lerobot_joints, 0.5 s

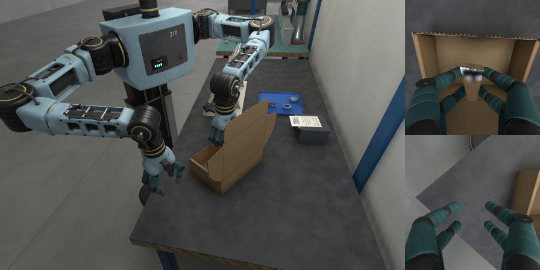R joints 77 69 -87 114 85 -80 -45, 428 -272 919, 0 9 -100, 1 100 9, 40, tips 19 -28 131, 19 28 131, -19 28 131, -19 -28 131. L joints 92 11 -103 91 92 -78 -8, 429 -21 918, -1 1 -100, -5 100 1, 25, tips 19 20 130, 19 -21 130, -19 -15 129, -19 15 129. Torso joints 718. Base. Camera 844 -472 1435, -60 51 -62, 68 73 -6
{"right_j1.pos": 76.6, "right_j2.pos": 69.2, "right_j3.pos": -86.8, "right_j4.pos": 113.8, "right_j5.pos": 85.2, "right_j6.pos": -79.8, "right_j7.pos": -45.0, "right_grip.pos": 36, "right_thumb_x.pos": 18.7, "right_thumb_y.pos": -28.3, "right_thumb_z.pos": 130.9, "right_index_x.pos": 18.6, "right_index_y.pos": 27.8, "right_index_z.pos": 131.2, "right_middle_x.pos": -18.6, "right_middle_y.pos": 27.8, "right_middle_z.pos": 130.8, "right_ring_x.pos": -18.6, "right_ring_y.pos": -27.9, "right_ring_z.pos": 131.1, "left_j1.pos": 91.6, "left_j2.pos": 11.5, "left_j3.pos": -103.3, "left_j4.pos": 90.8, "left_j5.pos": 91.7, "left_j6.pos": -77.7, "left_j7.pos": -8.4, "left_grip.pos": 23, "left_thumb_x.pos": 18.9, "left_thumb_y.pos": 20.3, "left_thumb_z.pos": 129.7, "left_index_x.pos": 18.6, "left_index_y.pos": -21.2, "left_index_z.pos": 130.5, "left_middle_x.pos": -18.6, "left_middle_y.pos": -15.2, "left_middle_z.pos": 129.0, "left_ring_x.pos": -18.6, "left_ring_y.pos": 14.5, "left_ring_z.pos": 128.9, "t1.pos": 718.4, "forward.pos": 0.0, "left.pos": 0.0, "turn_left.pos": 0.0}

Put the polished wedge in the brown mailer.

{"right_j1.pos": 76.3, "right_j2.pos": 69.2, "right_j3.pos": -87.0, "right_j4.pos": 113.7, "right_j5.pos": 84.9, "right_j6.pos": -79.3, "right_j7.pos": -45.1, "right_grip.pos": 36, "right_thumb_x.pos": 18.7, "right_thumb_y.pos": -28.5, "right_thumb_z.pos": 130.9, "right_index_x.pos": 18.6, "right_index_y.pos": 27.7, "right_index_z.pos": 131.2, "right_middle_x.pos": -18.6, "right_middle_y.pos": 27.7, "right_middle_z.pos": 130.9, "right_ring_x.pos": -18.6, "right_ring_y.pos": -27.8, "right_ring_z.pos": 131.2, "left_j1.pos": 80.7, "left_j2.pos": 2.8, "left_j3.pos": -109.5, "left_j4.pos": 77.2, "left_j5.pos": 84.5, "left_j6.pos": -68.6, "left_j7.pos": -13.8, "left_grip.pos": 10, "left_thumb_x.pos": 18.9, "left_thumb_y.pos": -0.6, "left_thumb_z.pos": 120.7, "left_index_x.pos": 18.6, "left_index_y.pos": 12.8, "left_index_z.pos": 112.5, "left_middle_x.pos": -18.6, "left_middle_y.pos": 10.7, "left_middle_z.pos": 115.0, "left_ring_x.pos": -18.6, "left_ring_y.pos": -11.5, "left_ring_z.pos": 114.9, "t1.pos": 721.8, "forward.pos": 0.0, "left.pos": 0.0, "turn_left.pos": 0.0}
